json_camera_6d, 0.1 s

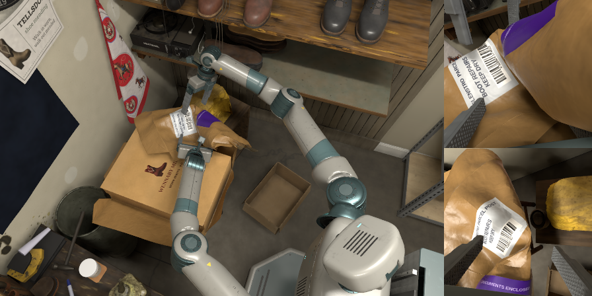R -121 -183 1404, -30 63 71, 64 -42 64, 115. L -117 -37 1401, -6 -41 91, 98 17 14, 110. Camera 2000, -2 -49 -87
{"right": {"position": [-0.121, -0.183, 1.404], "rotation": [-0.708, -0.650, 0.275, 0.638, -0.422, 0.644], "gripper": 0.115}, "left": {"position": [-0.117, -0.037, 1.401], "rotation": [0.208, -0.899, -0.386, 0.976, 0.167, 0.137], "gripper": 0.110}}

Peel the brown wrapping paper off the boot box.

{"right": {"position": [-0.129, -0.162, 1.426], "rotation": [-0.707, -0.652, 0.274, 0.638, -0.422, 0.644], "gripper": 0.115}, "left": {"position": [-0.117, -0.037, 1.401], "rotation": [0.200, -0.901, -0.384, 0.978, 0.159, 0.137], "gripper": 0.109}}
